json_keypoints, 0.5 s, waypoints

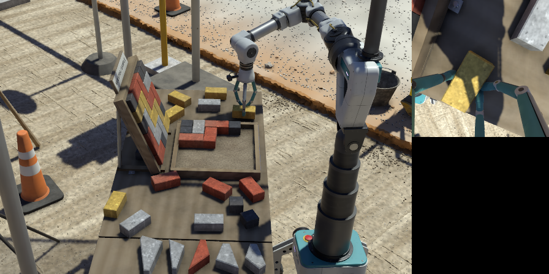R 365 -408 887, 0 0 -100, -15 -99 0, 31, tips 0 -56 200, 4 2 198, -5 1 198. Base. Camera 647 1798 2288, -4 -82 -58, -100 5 0
{"arm": {"points": [364.7, -407.8, 1007.3, 368.4, -383.0, 887.2, 360.8, -433.4, 887.4], "thumb": [0.0, -55.6, 199.5], "index": [4.3, 1.7, 197.6], "middle": [-5.3, 1.5, 197.8]}, "base": [0.0, 0.0, 0.000]}

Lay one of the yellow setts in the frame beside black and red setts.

{"arm": {"points": [390.5, -335.8, 1084.5, 392.8, -319.1, 963.1, 386.1, -368.9, 966.6], "thumb": [0.0, -33.3, 197.7], "index": [-6.4, -13.4, 190.1], "middle": [5.9, -14.5, 190.1]}, "base": [0.1, -0.1, 0.000]}
